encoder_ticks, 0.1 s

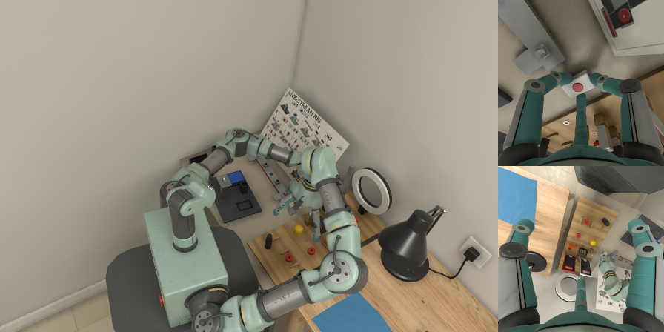R joints 127 15 -82 91 -101 132 126, 383 -20 373, 0 0 -100, 0 100 0, 142, tips 0 -82 147, 71 41 147, -71 41 147. L joints 85 41 -88 87 -129 108 16, 553 260 27, 0 1 -100, 100 8 0, 33, tips 0 24 146, 21 -12 146, -22 -12 146. Torso joints 278. Base. Camera -73 -597 1340, 28 62 -73, 93 -36 6
3496,2218,1113,3086,902,3548,3477,142,0,-82,147,71,41,147,-71,41,147,3012,2517,1047,3039,584,3273,2228,33,0,24,146,21,-12,146,-22,-12,146,278,0,0,2048

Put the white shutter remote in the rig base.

3497,2218,1113,3086,903,3548,3478,142,0,-82,147,71,41,147,-71,41,147,3041,2578,1051,3151,591,3308,2259,19,0,15,143,7,-5,140,-9,-5,140,278,0,0,2048
